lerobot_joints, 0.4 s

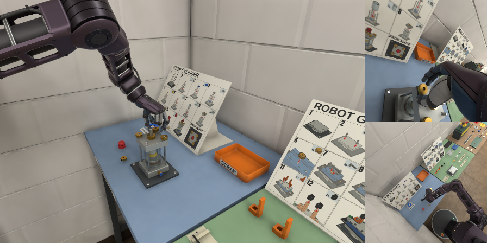R joints 112 15 -133 100 74 -73 124, 531 -96 995, -5 -7 -100, 79 -62 0, 29, tips 12 19 104, 20 60 105, 5 60 105, -8 34 55, -18 33 50. Torso joints 723. Base. Camera 279 -690 1328, 47 77 -44, 85 -52 -1
{"j1.pos": 111.8, "j2.pos": 14.9, "j3.pos": -133.3, "j4.pos": 100.2, "j5.pos": 73.8, "j6.pos": -73.2, "j7.pos": 123.7, "grip.pos": 36, "thumb_x.pos": 12.0, "thumb_y.pos": 19.0, "thumb_z.pos": 104.3, "index_x.pos": 19.8, "index_y.pos": 60.2, "index_z.pos": 105.1, "middle_x.pos": 5.2, "middle_y.pos": 60.4, "middle_z.pos": 105.1, "ring_x.pos": -8.1, "ring_y.pos": 33.8, "ring_z.pos": 55.4, "little_x.pos": -18.2, "little_y.pos": 33.1, "little_z.pos": 49.6, "t1.pos": 723.2, "forward.pos": 0.0, "left.pos": 0.0, "turn_left.pos": 0.0}

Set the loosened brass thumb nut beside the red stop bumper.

{"j1.pos": 111.8, "j2.pos": 14.9, "j3.pos": -133.3, "j4.pos": 100.2, "j5.pos": 73.8, "j6.pos": -73.2, "j7.pos": 123.7, "grip.pos": 25, "thumb_x.pos": 13.0, "thumb_y.pos": 23.0, "thumb_z.pos": 104.3, "index_x.pos": 19.8, "index_y.pos": 56.2, "index_z.pos": 105.1, "middle_x.pos": 5.2, "middle_y.pos": 55.4, "middle_z.pos": 105.1, "ring_x.pos": -8.1, "ring_y.pos": 33.8, "ring_z.pos": 55.5, "little_x.pos": -18.0, "little_y.pos": 33.0, "little_z.pos": 49.0, "t1.pos": 723.2, "forward.pos": -0.1, "left.pos": 0.0, "turn_left.pos": 0.0}
